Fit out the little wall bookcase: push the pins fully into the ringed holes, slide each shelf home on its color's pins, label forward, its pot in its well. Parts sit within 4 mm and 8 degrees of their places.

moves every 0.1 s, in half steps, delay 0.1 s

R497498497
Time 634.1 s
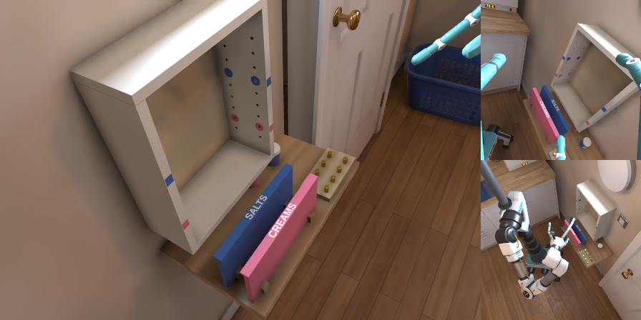C546 R554562364412542479483513598175t500404700i583548700m417548700e660604352

Rt500506500i495497500m505497500
Rt500512500i490494500m510494500
Rt500512500i490494500m510494500
Rt500511500i491495500m509495500
Rt500511500i490495500m510495500
Rt500511500i491495500m509495500
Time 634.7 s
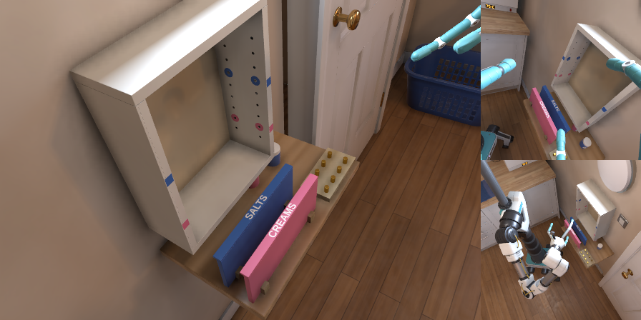C546 R554562364412542479483514598147t500421700i569540700m431540700e660604353

Rt500511500i491495500m509495500
Rt500511500i491494500m509494500
Rt500511500i491494500m509494500
Rt500511500i490494500m510494500
Rt500511500i490495500m510495500
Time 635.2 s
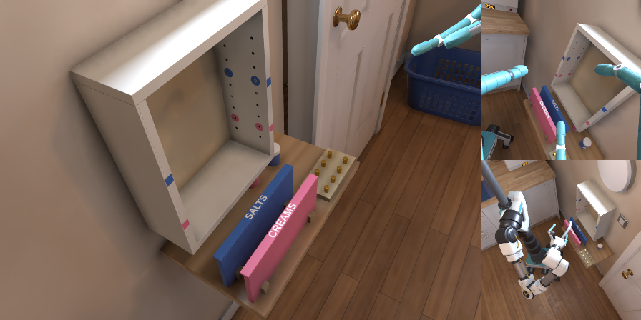C546 R554562364412542479483514598111t500440700i554531700m446531700e660604352

Rt500511500i490495500m510495500
Rt500512500i490494500m510494500
Rt500512500i490494500m510494500
Rt500512500i490494500m510494500
Rt500512500i489494500m511494500
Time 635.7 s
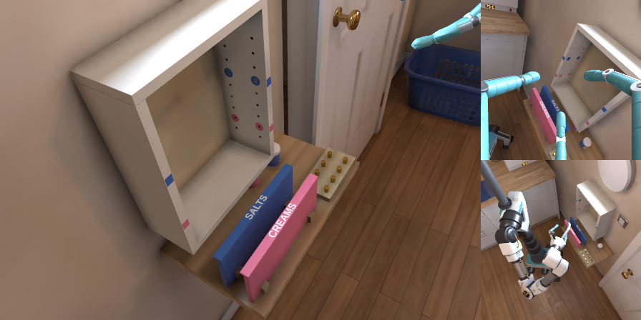C546 R554562364412542479483514598073t500459700i538522700m462522700e660604352

Rt500512500i489494500m511494500
Rt500513500i489494500m511494500
Rt500512500i489494500m511494500
Rt500506500i490494500m510494500
Rt500504500i495497500m505497500
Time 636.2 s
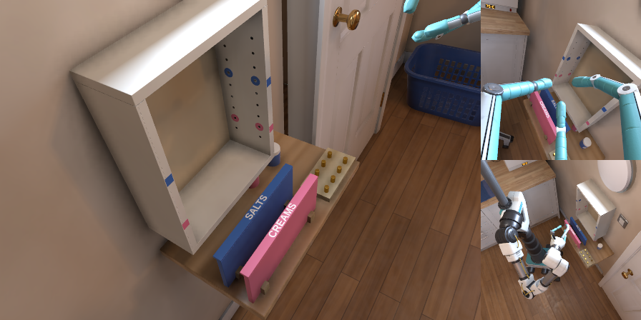C546 R554562364412542479483514598033t500479700i521512700m479512700e660604352

Rt500504499i497498499m503498499
Rt500501500i499499500m501499500
hold
Rt500499500
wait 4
R497496494
hold
hold
R497496494
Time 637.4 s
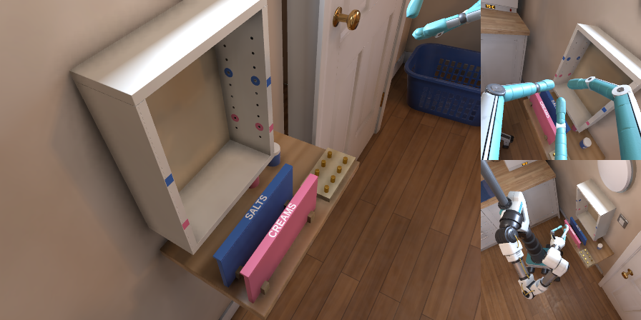C546 R554562364412542479483514598024t500482699i516509700m484509700e660604353

hold
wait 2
B499500501
B494503507
B485508520
B474513535
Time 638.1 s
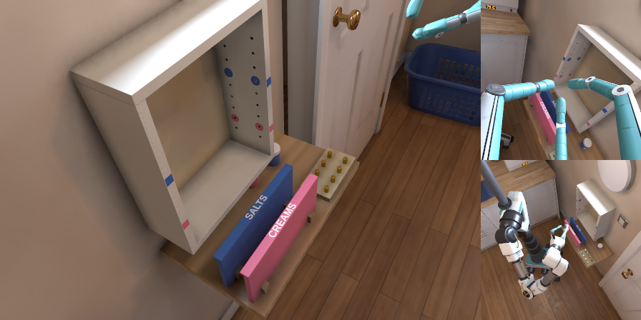C546 R553562363412542478483514598024t500482699i516509700m484509700e659604353

B463518549
B454522560
B447524569
B443525574
B441525577
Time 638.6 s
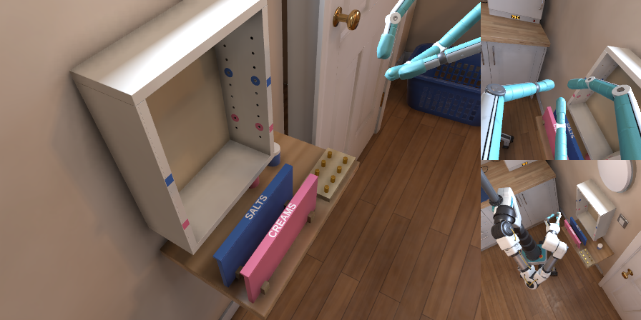C546 R535561337417542463465514593024t500482699i516509700m484509700e641604347

B443525575
B446523571
B452521563
B460518553
B470515540
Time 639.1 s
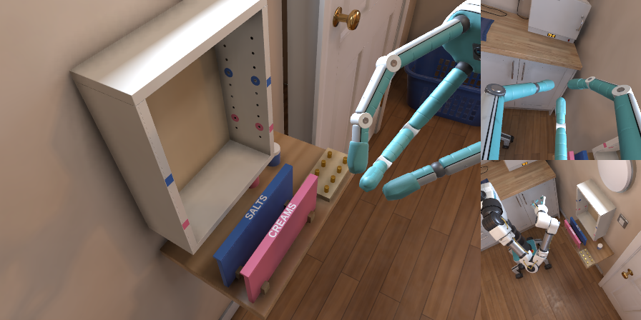C546 R520561296430543443443514581024t500482699i516509700m484509700e620604333

B481510526
B492504511
hold
hold
hold
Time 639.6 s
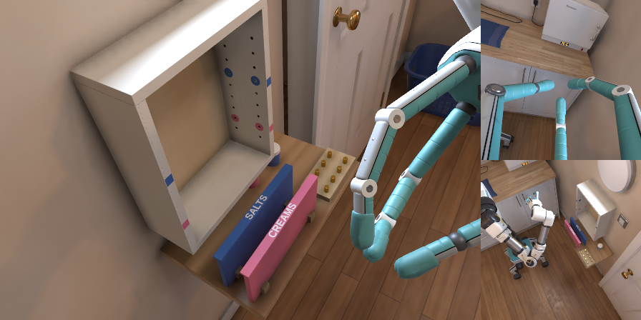C546 R517561283435542437436514576024t500482699i516509700m484509700e615604327

hold
hold
hold
hold
hold
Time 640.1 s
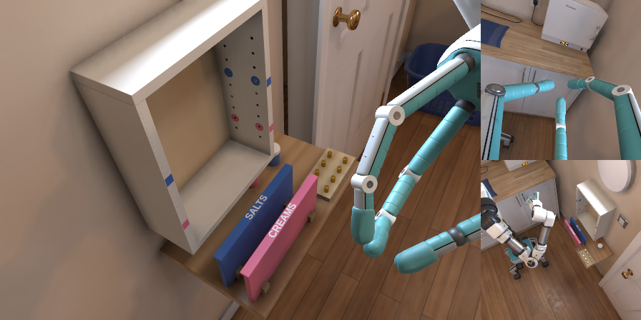C546 R517561284435542437436514576024t500482699i516509700m484509700e614604328

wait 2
R500496494497500500500
R501494490493500499500
R501488484484498496500e510506493
R503480477475496494500e516508493
R504472473462496493500e517508489
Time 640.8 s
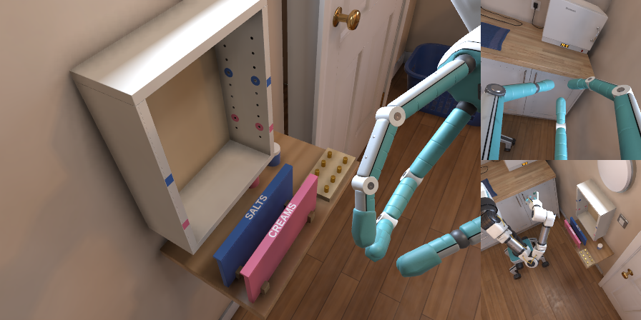C546 R517561282435541436436517575024t500482699i516509700m484509700e614605327

R506464469451496490500e521514484
R507456470438494486500e523516480
R506446475426494480500e525518477
R504436484415494474500e528520475
R501430499404492469500e531522472
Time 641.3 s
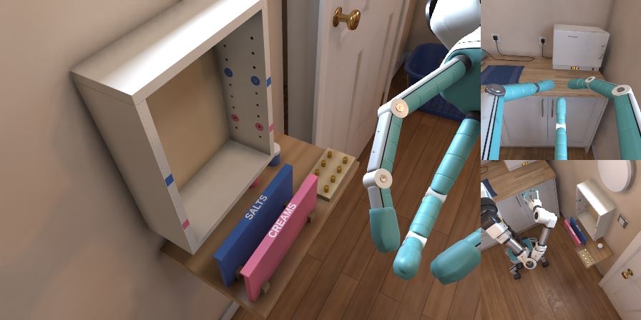C546 R519552277440521423436547562024t500482699i516509700m484509700e617606325

R494426520394492462500e534522469
R486430545383490456500e535522465
R475438574374490450500e538522462
R462456603364488443500e542524458
R446484633356486435500e545522458
